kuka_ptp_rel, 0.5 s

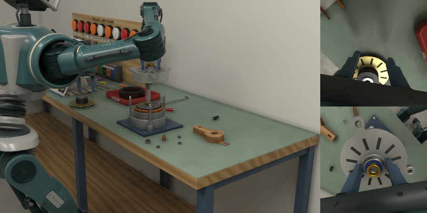R joints 107 51 -84 107 106 -105 4, 418 -220 1096, 0 -1 -100, -82 57 -1, 49. L joints 86 67 -94 121 84 -84 -80, 381 272 904, 1 0 -100, 71 -71 1, 56. Torso joints 381. Base. Camera -467 -1500 1412, 56 77 -29, 81 -59 0

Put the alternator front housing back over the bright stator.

R: PTP_REL {A1 -3.56, A2 -1.65, A3 -2.35, A4 2.25, A5 -3.36, A6 4.67, A7 2.60}
R: GRIP(38.9)
L: PTP_REL {A1 0.03, A2 0.09, A3 0.03, A4 0.00, A5 0.06, A6 0.00, A7 -0.09}
